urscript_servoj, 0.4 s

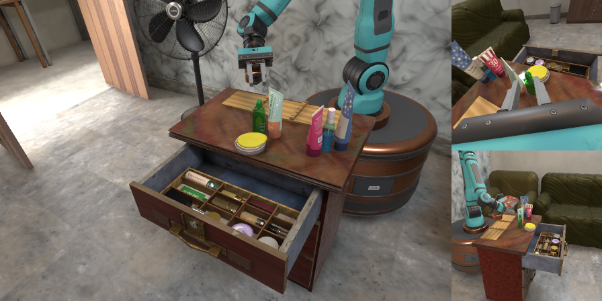R joints 27 1 134 76 62 52, 611 -70 775, 56 68 -48, 77 -64 0, 28. Camera 1217 555 1152, -47 -65 -59, -77 63 -8
servoj([0.4792, 0.0124, 2.3310, 1.3316, 1.0856, 0.9065])
rq_move(189)

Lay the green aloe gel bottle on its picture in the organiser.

servoj([0.4875, 0.0190, 2.3446, 1.3523, 1.0782, 0.8870])
